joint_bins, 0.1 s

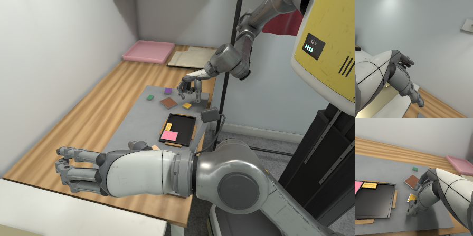R joints -9 61 -51 141 -16 -81 119, 374 -302 59, 21 24 -95, 75 -67 0, 19, tips 16 26 122, 17 75 124, 7 47 80, -11 43 72. L joints 7 19 -25 128 -10 -46 88, 603 120 278, 58 -72 -39, -81 -48 -34, 104, tips 9 10 133, 25 -112 135, 7 -113 135, -11 -113 131. Torso joints 789. Base. Camera 495 369 555, -8 -75 -66, -99 12 -1

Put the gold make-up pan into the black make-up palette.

123 130 131 128 128 131 132 45 128 128 128 128 128 128 128 128 128 128 128 128 128 128 128 128 128 128 128 255 128 128 128 128 128 128 128 128 128 128 128 128 128 128 128 128
